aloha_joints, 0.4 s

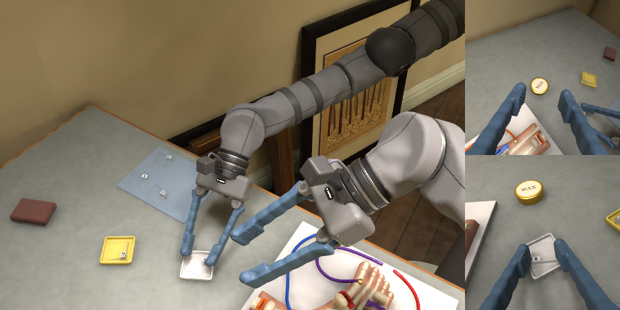R joints 60 -15 -35 23 -127 52 -72, 735 184 32, 35 71 -61, 90 -44 0, 35. L joints 79 60 -80 116 62 -86 -83, 654 321 239, 77 13 -62, 17 -99 0, 50. Camera 681 645 753, -1 -71 -71, -100 2 0
[1.379, 1.048, -1.398, 2.023, 1.087, -1.505, -1.454, 0.40, 1.039, -0.257, -0.616, 0.403, -2.220, 0.899, -1.251, 0.28]

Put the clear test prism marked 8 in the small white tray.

[1.379, 1.048, -1.398, 2.023, 1.087, -1.505, -1.454, 0.40, 1.039, -0.257, -0.616, 0.403, -2.220, 0.899, -1.251, 0.40]
